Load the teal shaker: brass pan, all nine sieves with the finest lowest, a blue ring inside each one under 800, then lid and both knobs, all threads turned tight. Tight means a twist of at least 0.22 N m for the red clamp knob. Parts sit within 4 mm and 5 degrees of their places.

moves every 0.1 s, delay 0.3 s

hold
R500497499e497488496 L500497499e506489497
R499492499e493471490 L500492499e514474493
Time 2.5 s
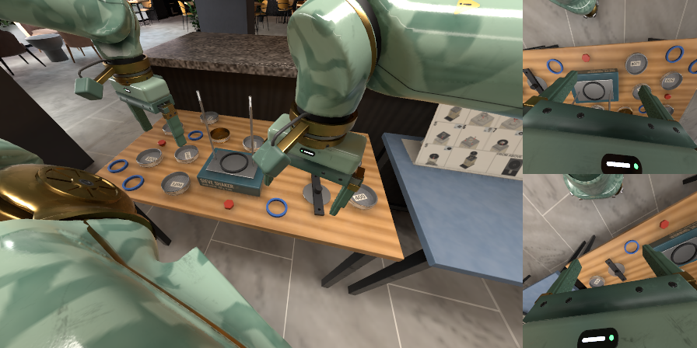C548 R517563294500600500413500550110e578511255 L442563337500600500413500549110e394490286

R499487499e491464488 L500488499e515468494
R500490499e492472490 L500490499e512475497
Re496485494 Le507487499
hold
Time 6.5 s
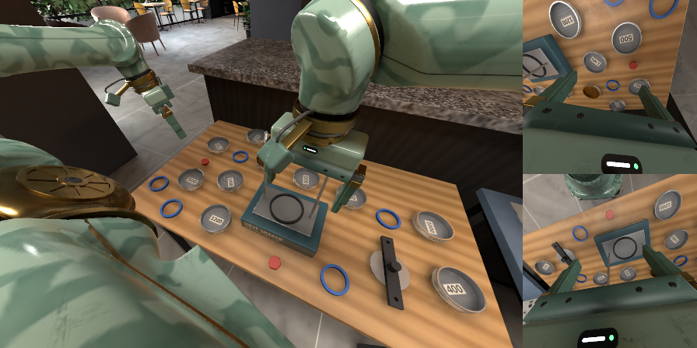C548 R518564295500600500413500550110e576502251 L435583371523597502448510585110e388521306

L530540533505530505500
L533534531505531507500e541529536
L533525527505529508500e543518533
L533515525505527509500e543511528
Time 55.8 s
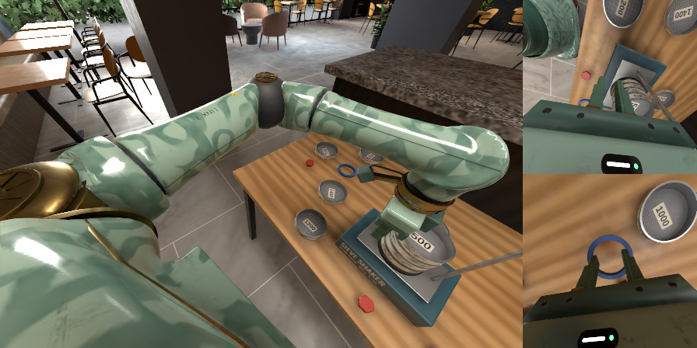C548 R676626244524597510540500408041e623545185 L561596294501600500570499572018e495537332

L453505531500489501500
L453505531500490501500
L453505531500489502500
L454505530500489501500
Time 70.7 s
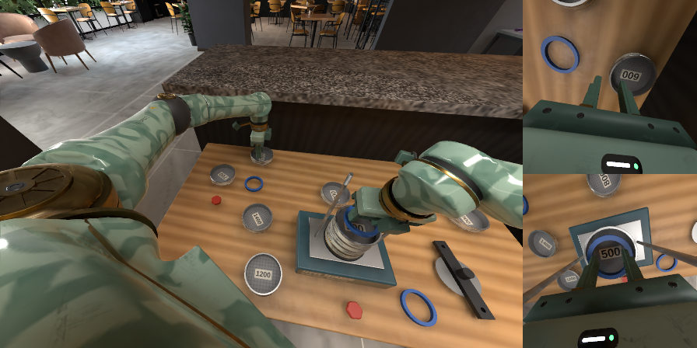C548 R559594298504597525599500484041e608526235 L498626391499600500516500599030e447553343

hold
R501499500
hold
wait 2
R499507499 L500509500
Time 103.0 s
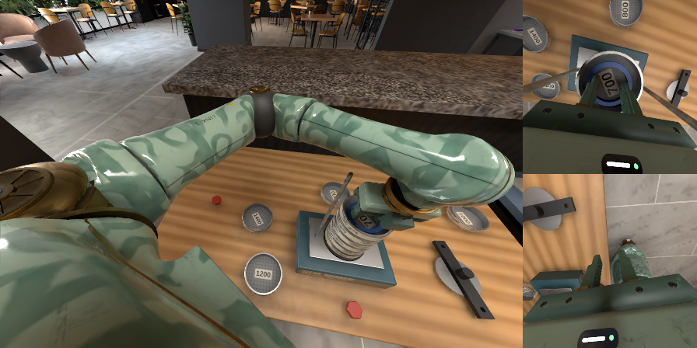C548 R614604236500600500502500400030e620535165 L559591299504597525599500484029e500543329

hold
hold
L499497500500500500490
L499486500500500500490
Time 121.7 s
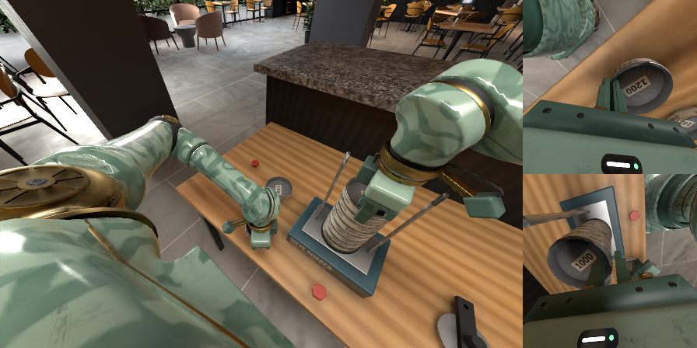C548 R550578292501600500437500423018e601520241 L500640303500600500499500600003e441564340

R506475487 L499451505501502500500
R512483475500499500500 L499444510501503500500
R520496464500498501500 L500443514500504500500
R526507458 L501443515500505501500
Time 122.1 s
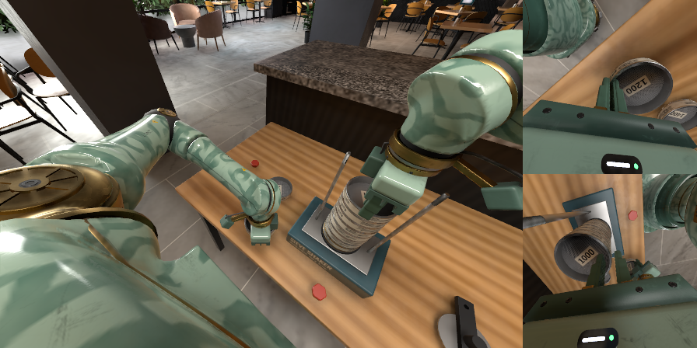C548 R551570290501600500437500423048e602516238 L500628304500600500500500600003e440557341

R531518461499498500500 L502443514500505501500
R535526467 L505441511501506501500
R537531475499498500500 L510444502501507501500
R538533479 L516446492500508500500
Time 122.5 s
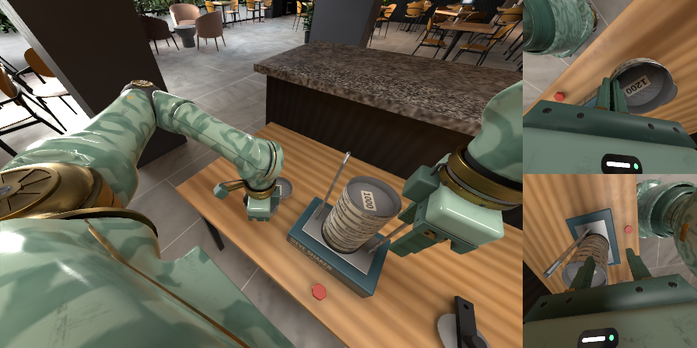C548 R563574273500600500439500421056e613518224 L500602310500600500507500600004e436542343

R539534480500498499500 L523451480500509500500
R539534479 L527456471500510500500
R539534480500499500500 L530464463500509500500
R538534480500499500500 L532470459500509500500
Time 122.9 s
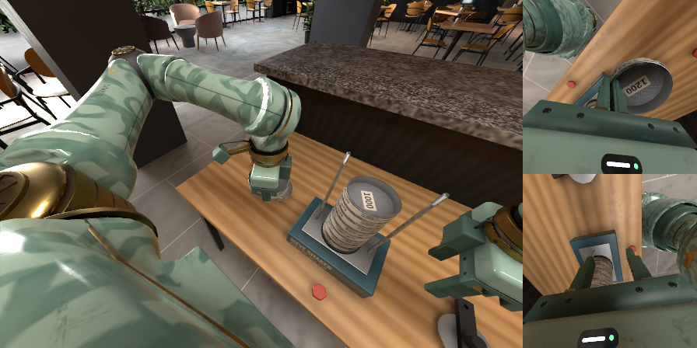C548 R577586266500600500441500420056e621526208 L506583307501600500517500599003e443528344

R538534481500498499500e504512468 L535475459500510500500
R538534480500498499500 L538476462500511500500
R538532481 L543480473499514500500e550492484
R538533480500499499500 L548485486499516499500
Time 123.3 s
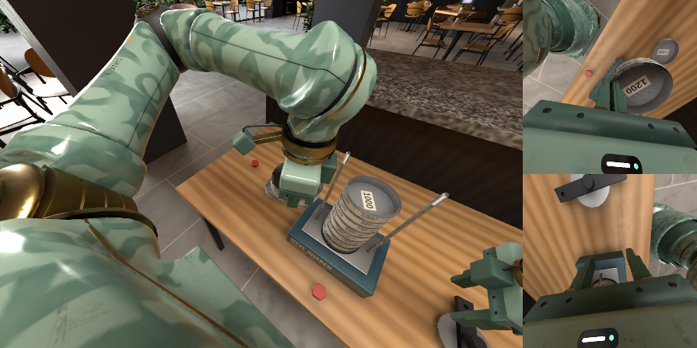C548 R595602257500600500443500418056e623533193 L522569290500600500532500595003e466515340

R538533481500498499500 L548493503500517499500
R536532482 L544499515500516499500
R530527484500499500500 L536504520500514499500
R523520488 L527506520500511499500
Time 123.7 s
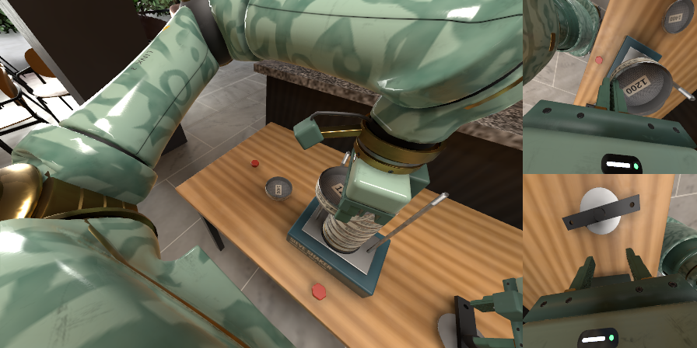C548 R608614250500600500444500417056e623538182 L538564286499600500550500587003e485513334

R512510494500499499500 L515504514501507499500
R504503498
hold
hold
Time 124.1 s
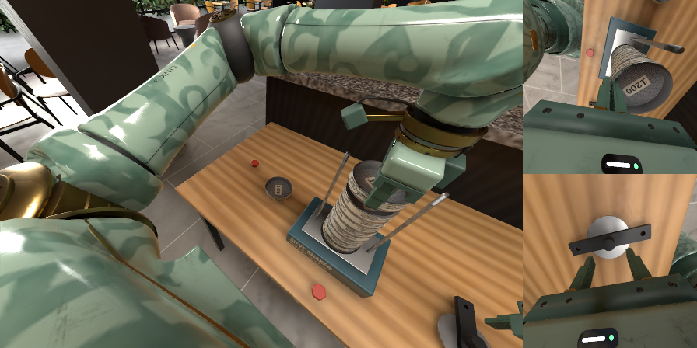C548 R618623245500600500446500416056e623542178 L550565293499600500563501577003e490519332

hold
hold
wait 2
R500499501
hold
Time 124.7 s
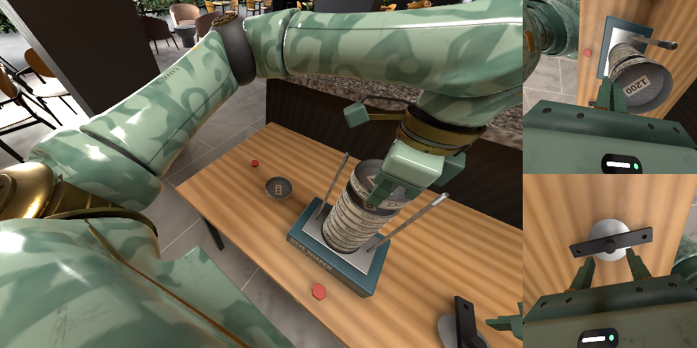C548 R619623245500600500446500416056e623542178 L550566293500600500563500577003e490519333

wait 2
L500504498500500499500
L501510498500500498500
L501511498
L500509499
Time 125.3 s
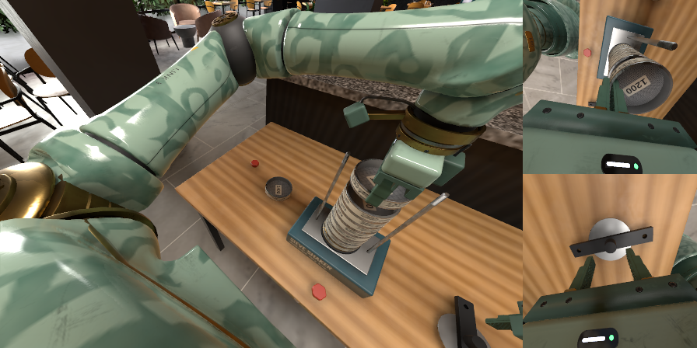C548 R619623246500600500446500416056e623542178 L550566293500600500563500577003e490520333

L499508499
L500509500
L500506500
hold
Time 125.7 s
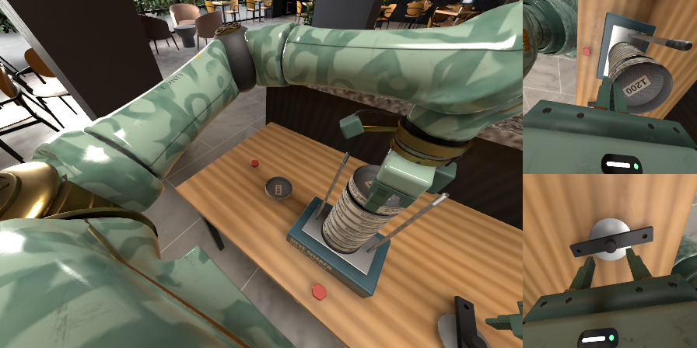C548 R619623246500600500446500416056e623542178 L551571292501600500563499577003e491523333

hold
L499500500500500500514
hold
hold
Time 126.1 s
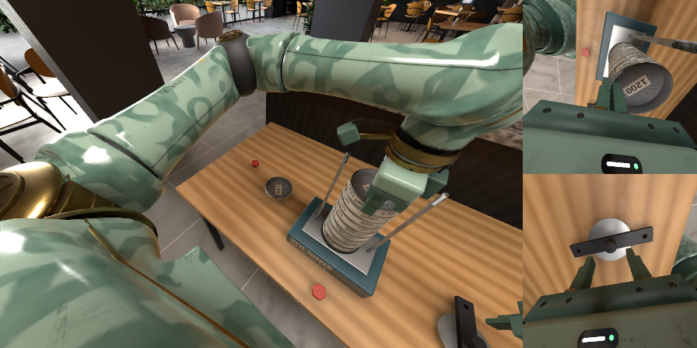C548 R619623246500600500446500416056e623542178 L551572293501600500563499577003e491524334

hold
L500492499
L500478499e500487497
L492472504500500500512e492483500
L478480511e479489508
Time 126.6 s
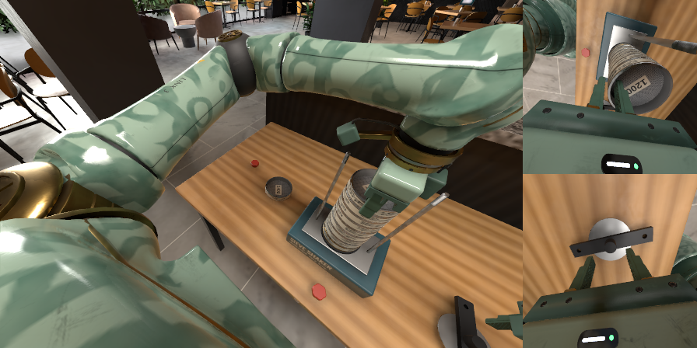C548 R619623245500600500446500416056e623542178 L551572293501600500563500577017e491524333

L465493520
L457504527
L457515530
L462526531
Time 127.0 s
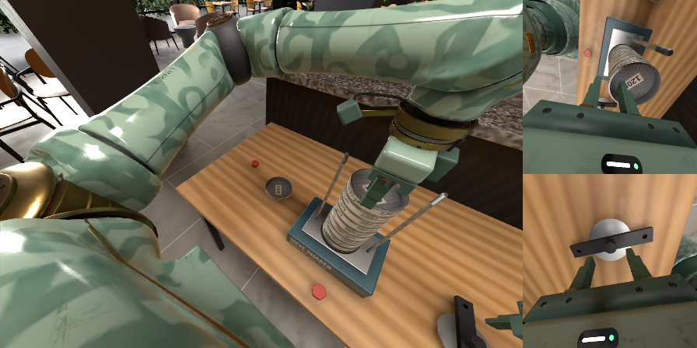C548 R619623246500600500446500416056e623542178 L545564296501600500563499577029e482519337

L471535532
L478542532
L482545532
L484546532e473539502
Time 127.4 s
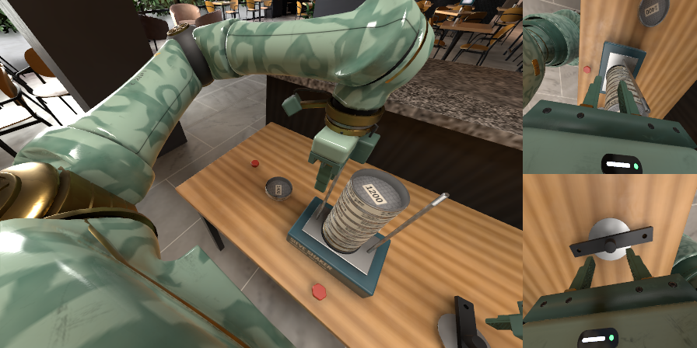C548 R619623246500600500446500416056e623542178 L529571308502600499564500577029e464528344

L485544531e474537499
L484544531e475534496
L484545532501499500500
L484545531
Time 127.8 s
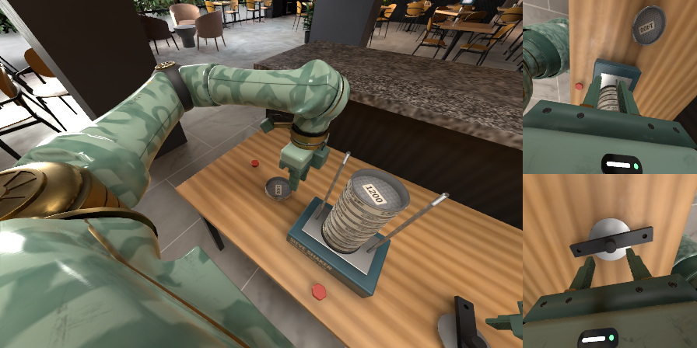C548 R619623245500600500446500416056e623542178 L522590321501600499564500577029e452544345

L484546531
L485545532501500500500
L486540529
L489532523
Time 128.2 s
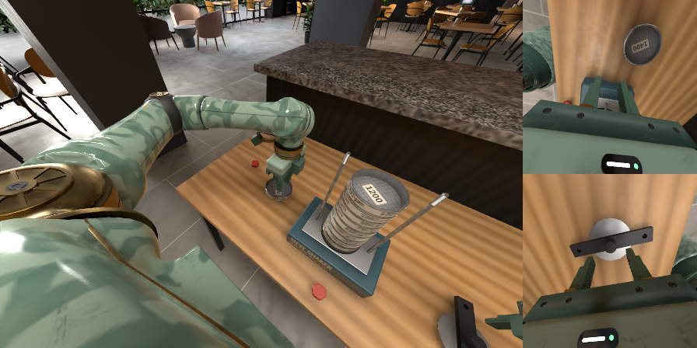C548 R619623246500600500446500416056e623542178 L515609334500600499563501578029e442556342

L493521516
L497510507
hold
L500499500
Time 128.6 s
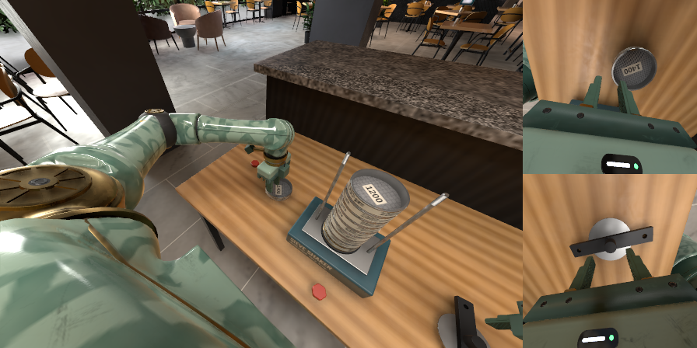C548 R619623246500600500446500416056e623542178 L509625345500600500563501577029e438562340

hold
L500504500
L501514499
L501521498
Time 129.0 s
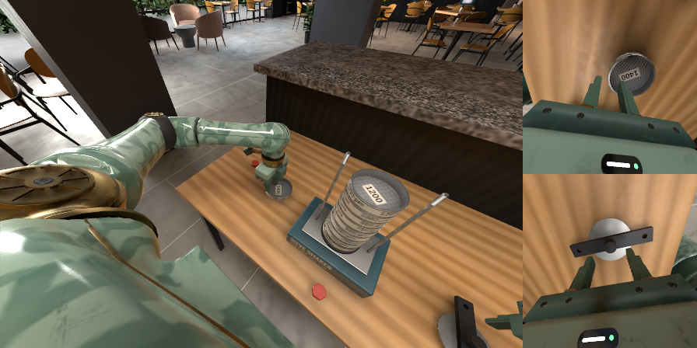C548 R619623246500600500446500416056e623542178 L509626346500600500563500577029e437562340

L500525498
L500523499
L501522499
L500517499
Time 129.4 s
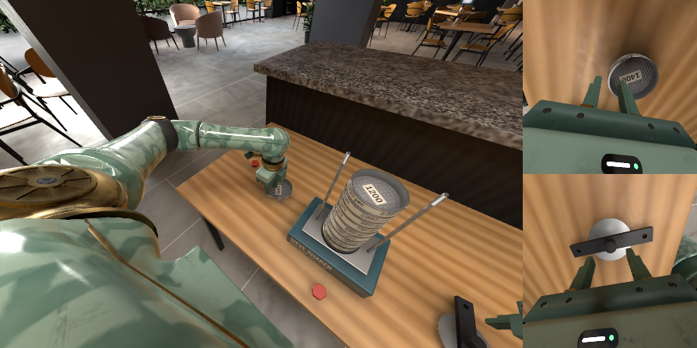C548 R619623246500600500446500416056e623542178 L509634346500600500563500577029e438566338

L500508499
hold
hold
L500499500500500500470
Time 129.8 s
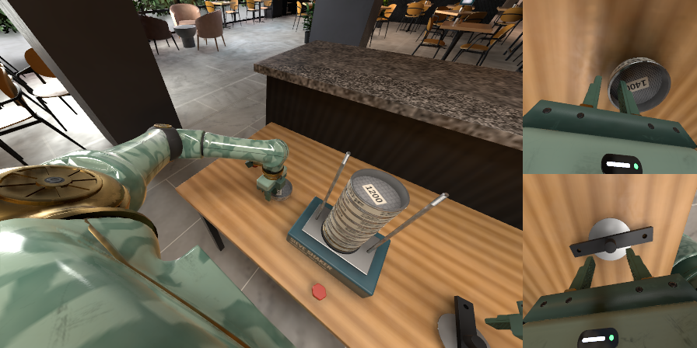C548 R619623246500600500446500416056e623542178 L509641346500600500563500577029e439569337

hold
hold
hold
L500491499
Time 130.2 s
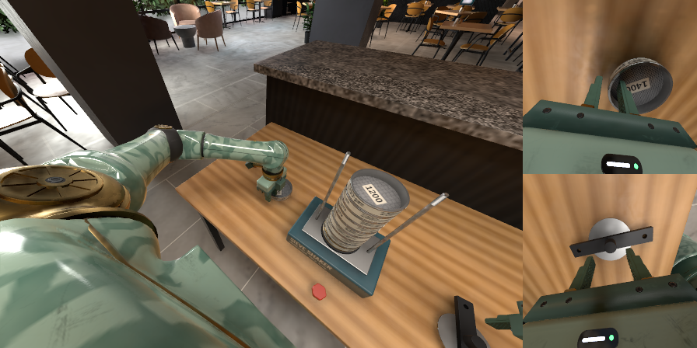C548 R619623246500600500446500416056e623542178 L509641346500600500563500577003e439569337

L500476498
L499461493
L498454483
L497453473
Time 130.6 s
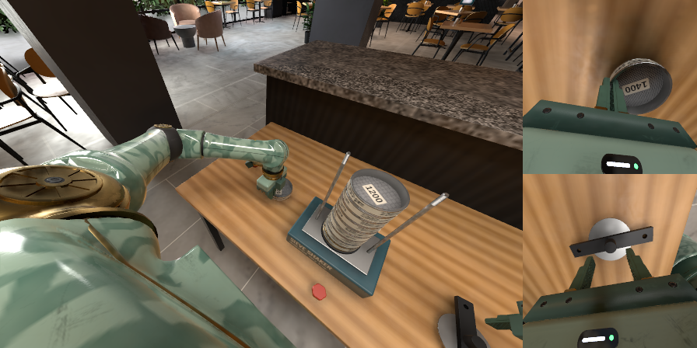C548 R619623246500600500446500416056e623542178 L510634345500600500563500577003e439567338

L496454468
L497455465
L497456464
L497456464
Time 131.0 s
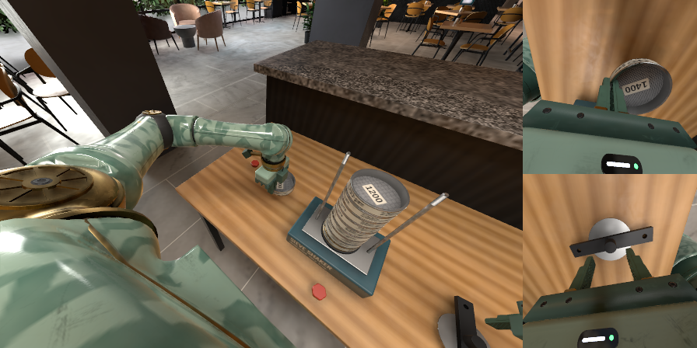C548 R619623246500600500446500416056e623542178 L508616334500600501563499577003e436559340

L496456464
L497456464
L499456464
L503456464
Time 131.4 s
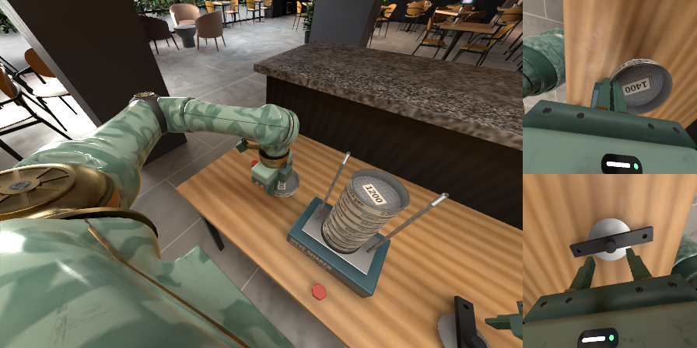C548 R619623246500600500446500416056e623542178 L507598320500600500563499578003e438549343

L507457464
L511458465
L516458465
L521459466
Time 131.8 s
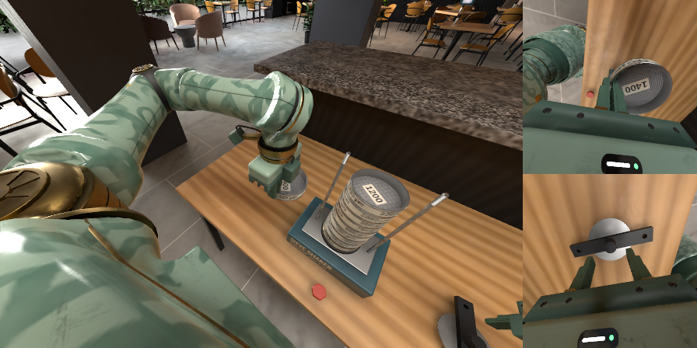C548 R619623246500600500446500416056e623542178 L509582307500600500563500578003e448536345

L525460467
L530463469e543467485
L535466473e542473482
L540474481
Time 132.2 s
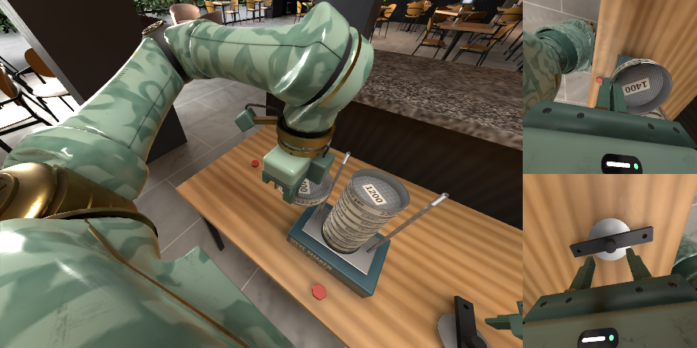C548 R619623246500600500446500416056e623542178 L519564292500600500563500578003e464519342

L543484491
L544495502
L542505512
L536511517
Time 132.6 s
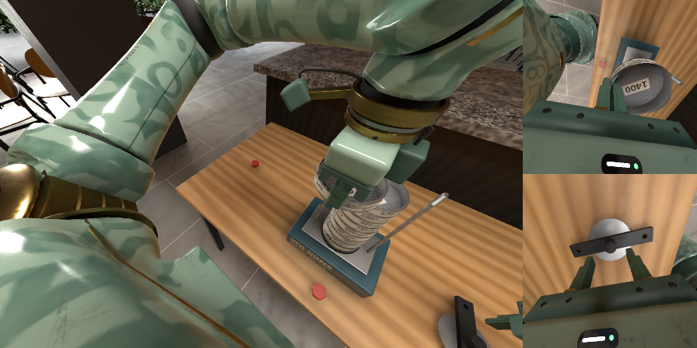C548 R619623246500600500446500416056e623542178 L533555286499600500563501578003e481510334

L530513518
L520510513e510516500
L509505507
hold
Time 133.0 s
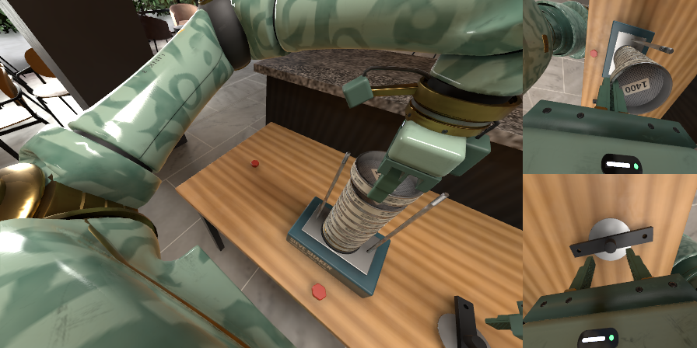C548 R619623246500600500446500416056e623542178 L548558291499600500563501578003e490514331

hold
hold
R500511498 L499506500
R500522497 L498512499500501499500
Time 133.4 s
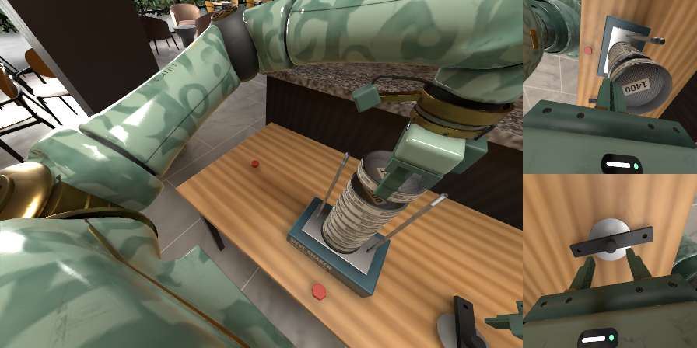C548 R619624246500600500446500416056e623542178 L551560293500600500563500578003e491517332

R500525498 L498512499
R500522499 L499509500
R500519499 L499508500
R500517499 L499508500
